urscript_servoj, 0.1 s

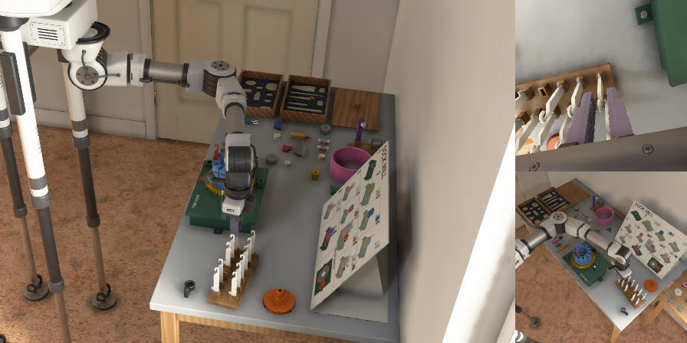R joints -17 86 93 93 94 87 -69, 717 -267 102, 0 0 -100, 11 99 0, 16. Torso joints 675. Base. Camera 937 -1577 1272, -10 80 -59, 98 17 5
servoj([-0.3010, 1.5007, 1.6295, 1.6150, 1.6429, 1.5132, -1.2110])
rq_move(219)
set_torso([0.675])
set_base([0.000, 0.000, 0.0000])

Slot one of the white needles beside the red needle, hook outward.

servoj([-0.2997, 1.4980, 1.6321, 1.6158, 1.6463, 1.5097, -1.2131])
